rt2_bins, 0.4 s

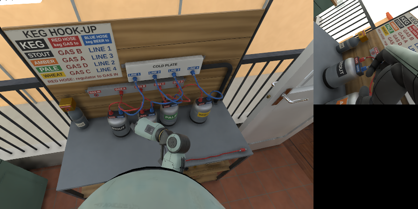R 496 31 265, 55 10 -83, 38 85 36, 14, tips 22 33 128, 23 80 130, 7 52 89, -13 48 80. Base. Camera 106 -7 946, 63 -5 -78, -9 -100 0

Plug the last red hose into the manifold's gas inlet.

0 114 100 112 154 173 102 223 128 128 128 128 128 128 128 128 128 128 128 128 128 128 128
